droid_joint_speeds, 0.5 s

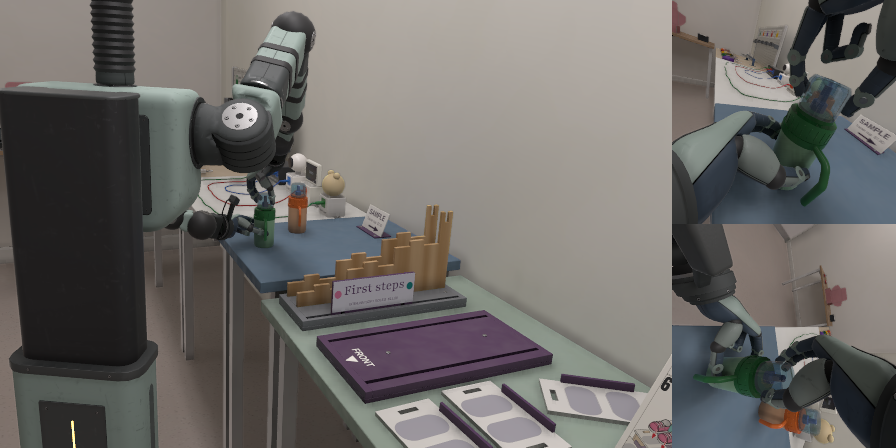R joints 132 10 5 105 -14 6 -67, 569 -163 128, 28 -20 -94, 57 82 -1, 36, tips 11 13 105, 20 61 105, 5 62 105, -8 36 47. L joints 75 -1 50 74 -23 50 -1, 567 -159 46, 37 -86 -34, -92 -39 0, 47, tips 13 -9 104, 19 -69 105, 5 -69 105, -9 -36 47. Torso joints 752. Base. Camera -948 -432 516, 96 5 -28, 7 -100 5

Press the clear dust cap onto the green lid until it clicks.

[-0.12, -0.01, 0.00, -0.06, -0.02, 0.05, -0.02, 0.74, 0.003, 0.005, -0.005, 0.000, -0.002, -0.001, 0.000, -0.002, -0.001, 0.000, 0.000, 0.000, -0.01, 0.00, 0.01, -0.03, 0.02, -0.02, 0.01, 0.60, 0.000, 0.000, 0.000, 0.000, 0.000, 0.000, 0.000, 0.000, 0.000, 0.000, 0.000, 0.000, -0.001, 0.000, 0.000, 0.000]
